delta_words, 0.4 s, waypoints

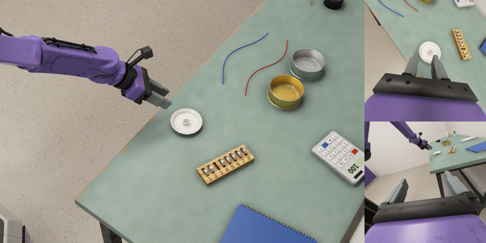R -382 985 302, 51 11 86, 85 12 -52, 94. L -3 1047 833, 75 66 5, 17 -12 -98, 35. Camera 1135, 4 81 58, 100 -4 0

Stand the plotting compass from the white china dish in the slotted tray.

R right 0 L right 60 down 37 near 20 tipaway 6 ccw 12 tipleft 5 close 3
